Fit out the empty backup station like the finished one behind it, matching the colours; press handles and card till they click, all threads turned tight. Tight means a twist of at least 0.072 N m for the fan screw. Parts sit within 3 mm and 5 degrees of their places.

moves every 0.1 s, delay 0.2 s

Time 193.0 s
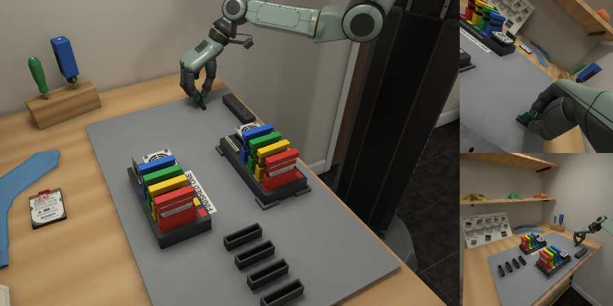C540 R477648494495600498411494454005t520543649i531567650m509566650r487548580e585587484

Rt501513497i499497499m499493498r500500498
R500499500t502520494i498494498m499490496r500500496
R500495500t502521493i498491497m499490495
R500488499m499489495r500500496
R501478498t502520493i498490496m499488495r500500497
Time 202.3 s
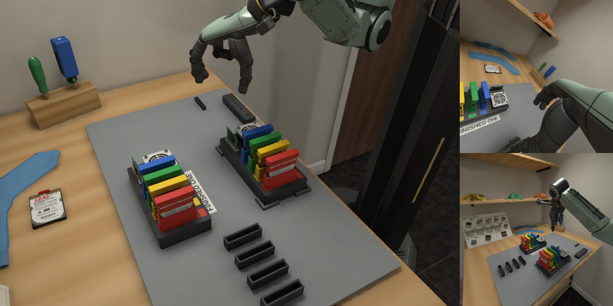C540 R493597432496600504413495549078t520507649i531605650m509604650r486548580e578585470

B500500446
B500500450
B500500454
B500500459
B500500464
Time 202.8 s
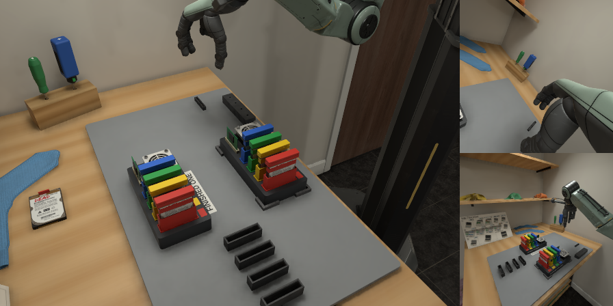C540 R484597458497600504424495565078t520507649i531605650m509604650r486548580e576585477

B500500470
R500500499 B500500475
B500500481
B500500487
R500500499 B500500493
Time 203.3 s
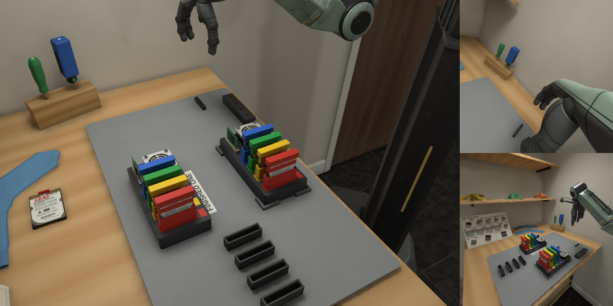C540 R481597476497600505433495574078t520507649i531605650m509604650r486548580e574585484

B503500497
B512500499
B525500500
B538500500
B547500500
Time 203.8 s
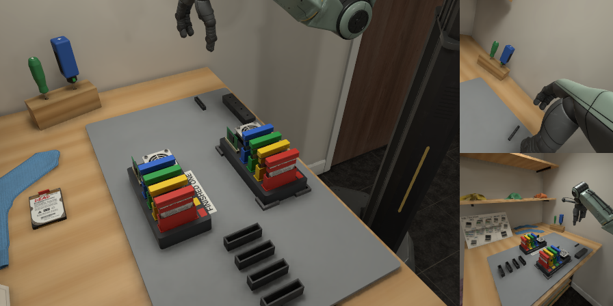C540 R478597480497600505435494576078t520507649i531605650m509604650r486548580e569585486

B551500500
B549500499
B544500499
B535500499
B523500500
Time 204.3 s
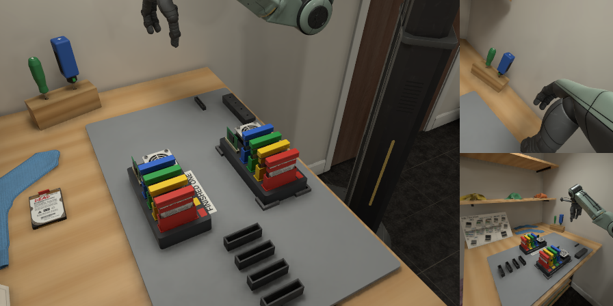C540 R455598488497600505435495576078t520507649i531605650m509604650r486548580e549585493

B510500500
hold
hold
hold
R499500500500499500500
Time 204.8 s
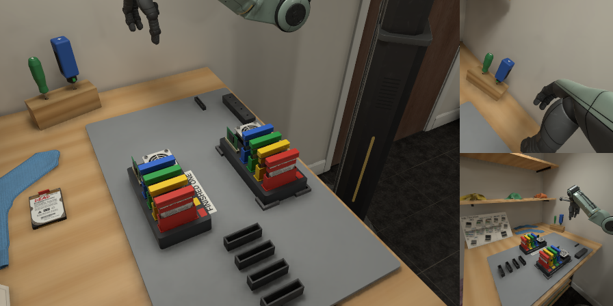C540 R444598492498600505436495576078t520507649i531605650m509604650r486548580e538585497

R498501501
hold
hold
hold
R495495500
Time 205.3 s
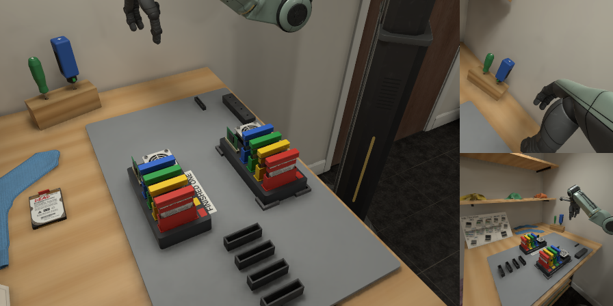C540 R445598492497600505435495576078t520507649i531605650m509604650r486548580e539585497

R485491501
R466489502499500499500
R448489503
R438492503498500499500
R436495503498500499500
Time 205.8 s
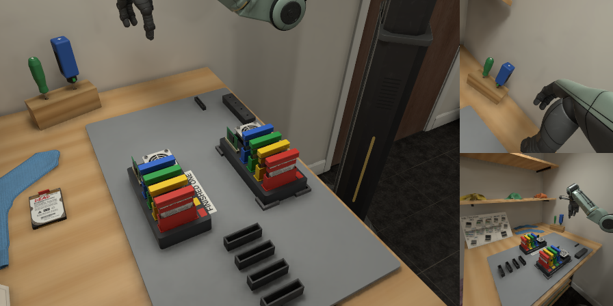C540 R438594492498600504435495576078t520507649i531605650m509604650r486548580e531582495

R439498503
R444500503499500500500
R449503503498500501500
R454505502498500501500
R459507502
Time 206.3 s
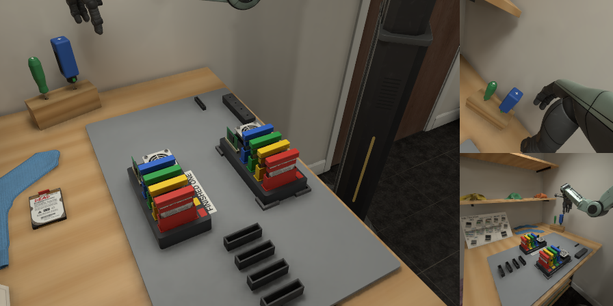C540 R405592494501600502435499576078t520507649i531605650m509604650r486548580e505567492

R469509502499500501500
R479511501
R490508500
Rm500502500
Rm500503500
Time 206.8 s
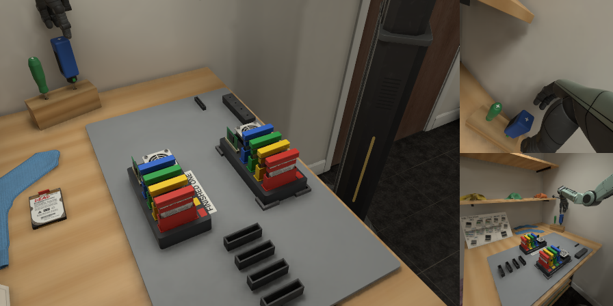C540 R386597495502600500435502576077t520507649i531605650m509603650r486548580e491553492

R499501501m499503500
Rt500503500i500498500m499499500
R499507501t500506500i500495500m500495500
R498514502499500500500i500494500
R498521502t500505500i500495500m500495500
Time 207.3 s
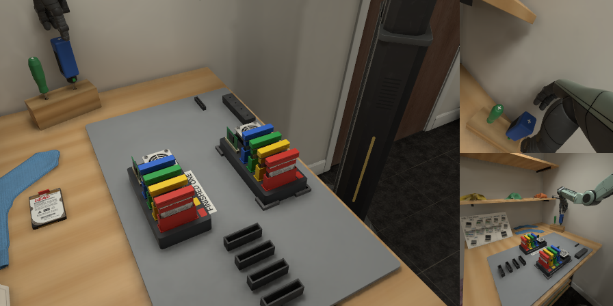C540 R385597494501600500435500576077t520508649i531604650m508603650r486548580e491553492

R498523502499500500500t500505500i500495500m500495500
R499525502i500495500m500495500
R500526501t500504500i500495500m500495500
R500527500t500504500i500495500m500495500
R500526500t500504500i500495500m500495500
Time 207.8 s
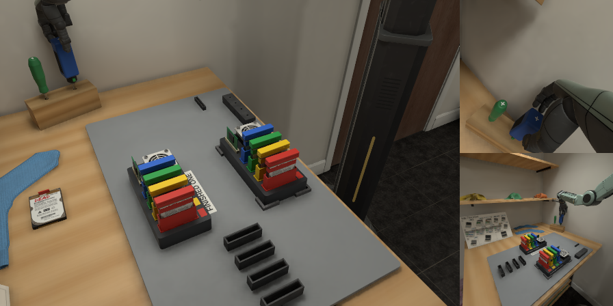C540 R384608495501600500435501576060t520516649i531596650m508593650r486548580e491553493

R500525500t500504500i500495500m500495500
R501523500t500504500i500495500m500495500
R500520500t500504500i500495500m500495500
R500516500t500504500i500495500m500495500
R500509500t500504500i500495500m500495500
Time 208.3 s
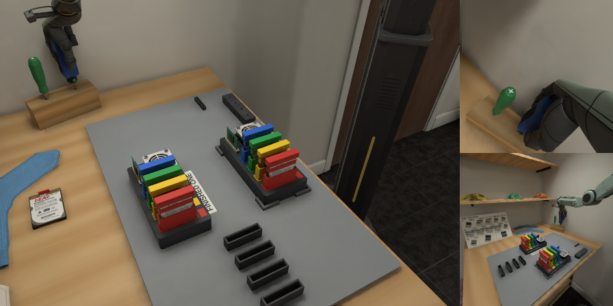C540 R384622495501600499435501576047t520521649i531588650m508586650r486548580e490553493

Rt500499500i500495500m500499500
Ri500495500
Rt501516497i499494498m500492497r500500499
Rt503535491i498486496m499483494r500500497
Rt505549481i497478492m499476489r500500496
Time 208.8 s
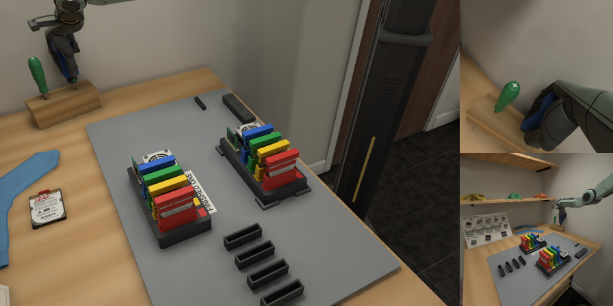C540 R384626495500600499435501576041t520523649i531582650m508583650r486548580e489552492

Rt505547482
Rt505547481i497476492m498475489r500500497
R501500500r500500497
R501496500r500500497
R500491500r500501497
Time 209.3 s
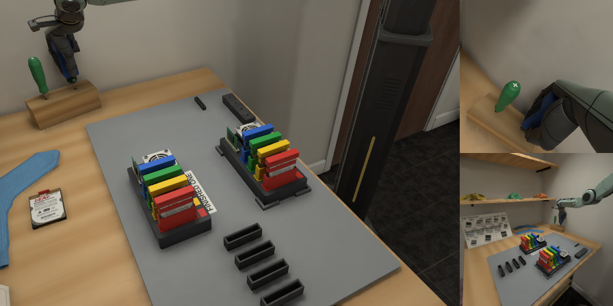C540 R384626495500600499435501576035t520527648i530581650m508581650r486548575e489552492

R500481500r500501497
R501474500
R501471500t504546481r500501497
R500471500
R500472500
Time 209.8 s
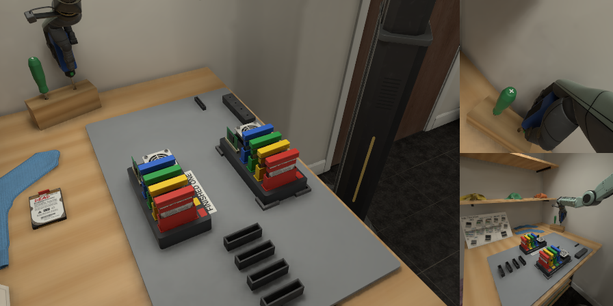C540 R384619495500600499435501576035t520527648i529582650m506581650r486549571e491554493

R502471499t503546482r500502499
R510467496500498500500
R518463492500496500500
R527469489500495500500
R533477486500494500500
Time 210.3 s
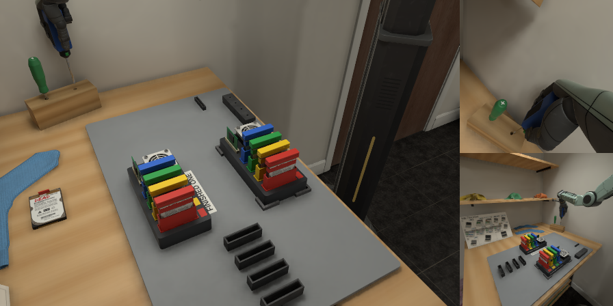C540 R386603494500600499434501575035t520527648i529582650m506581650r486551568e493556493

R538483484500493499500
R543486481500491499500
R548490479500490499500
R554494477500490499500
R557496476500489499500
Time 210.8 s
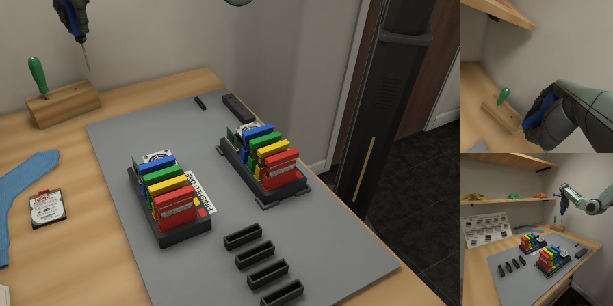C540 R404591486499600499425500566035t520527648i529582650m506581650r486552568e506568491

R559499475500489499500
R559502475500489499500
R558504475500488499500t502546482
R559505474500488499500
R559506474500489499500
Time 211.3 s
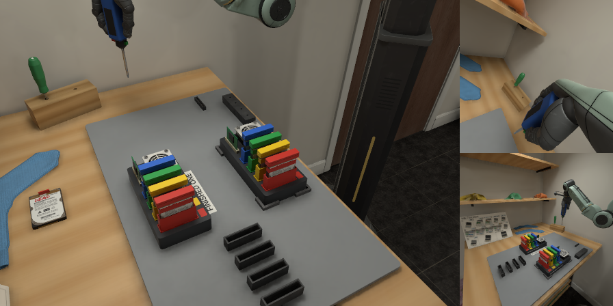C540 R435589473499600499413500550035t520527648i529582650m506581650r486552568e529581491

R559508475500489498500
R558509475500488498500
R558510475500488499500
R557512475500489499500
R557513475500489499500
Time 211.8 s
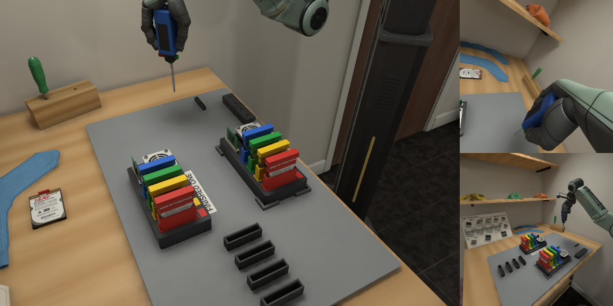C540 R467593459499600500405499530035t519527648i529582650m506581650r486552568e552588496

R555515476499489499500
R552516478499490499500
R542516482500492499500
R527514488500494499500
R514510493
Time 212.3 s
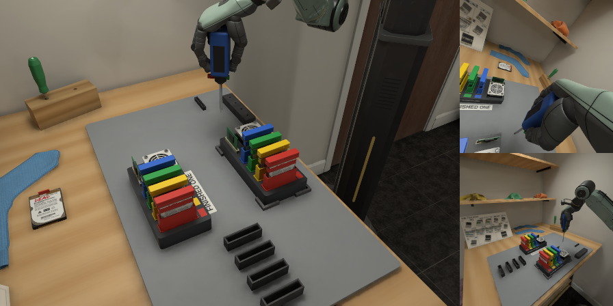C540 R497600446499600500401499510035t519527648i529582650m506581650r486552568e567590508

R505505497499499498500
hold
hold
hold
R501502500499500500500
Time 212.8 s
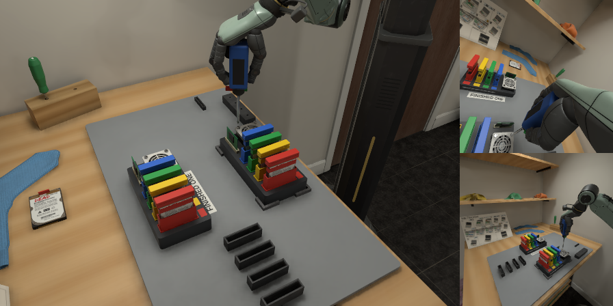C540 R505605442500600500400500505035t519527648i529582650m506581650r486552568e569590512

R501504500
R501506500499500500500
R501507500
R501508500
R501509500
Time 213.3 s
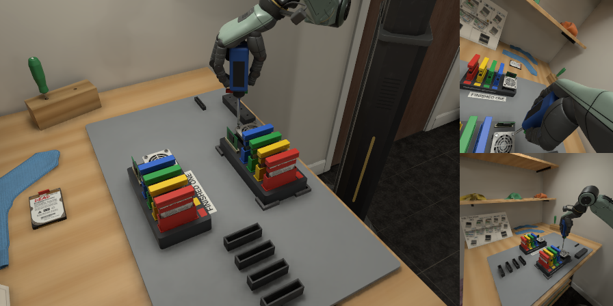C540 R505607442500600498400500505035t519527648i529582650m506581650r486552568e570590514

R500510500
Rt506547481
R500510500
hold
hold
